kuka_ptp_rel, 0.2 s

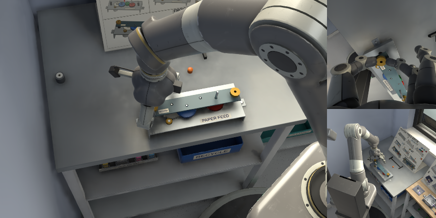R joints -34 27 -28 121 8 40 45, 508 69 65, 2 -3 -100, 47 -88 4, 19, tips 0 -23 157, 30 94 176, 0 20 159, -30 94 176. Torso joints 682. Base. Camera 144 446 1004, 32 -37 -87, -71 -70 4

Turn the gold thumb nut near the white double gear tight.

PTP_REL {A1 -4.52, A2 1.51, A3 -5.32, A4 -0.36, A5 3.79, A6 1.93, A7 11.44}
SET_thumb({thumb_x 0.0, thumb_y -5.1, thumb_z 2.0})
SET_middle({middle_x 0.0, middle_y 7.0, middle_z 3.0})
